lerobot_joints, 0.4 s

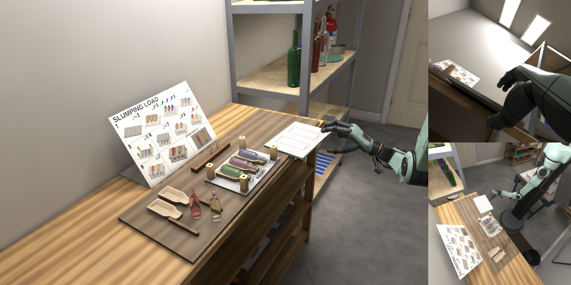R joints 79 7 62 111 -90 -114, 406 -370 27, 96 4 -29, 29 2 96, 80, tips 19 7 149, 30 105 150, 8 105 150, -13 48 80. Torso joints 672. Base. Camera 219 786 697, 47 -72 -50, -86 -49 -10
{"j1.pos": 79.5, "j2.pos": 7.1, "j3.pos": 62.0, "j4.pos": 111.3, "j5.pos": -90.2, "j6.pos": -113.6, "grip.pos": 69, "thumb_x.pos": 19.3, "thumb_y.pos": 6.7, "thumb_z.pos": 148.8, "index_x.pos": 30.5, "index_y.pos": 105.3, "index_z.pos": 150.3, "middle_x.pos": 8.1, "middle_y.pos": 105.3, "middle_z.pos": 150.1, "ring_x.pos": -13.4, "ring_y.pos": 48.3, "ring_z.pos": 80.0, "t1.pos": 671.9, "forward.pos": 0.0, "left.pos": 0.0, "turn_left.pos": 0.0}

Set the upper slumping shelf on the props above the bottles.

{"j1.pos": 78.4, "j2.pos": 7.7, "j3.pos": 61.1, "j4.pos": 111.8, "j5.pos": -89.2, "j6.pos": -114.2, "grip.pos": 68, "thumb_x.pos": 19.3, "thumb_y.pos": 7.7, "thumb_z.pos": 148.8, "index_x.pos": 30.2, "index_y.pos": 105.5, "index_z.pos": 150.3, "middle_x.pos": 8.1, "middle_y.pos": 103.3, "middle_z.pos": 150.1, "ring_x.pos": -13.4, "ring_y.pos": 48.2, "ring_z.pos": 80.0, "t1.pos": 671.9, "forward.pos": 0.0, "left.pos": 0.0, "turn_left.pos": 0.0}
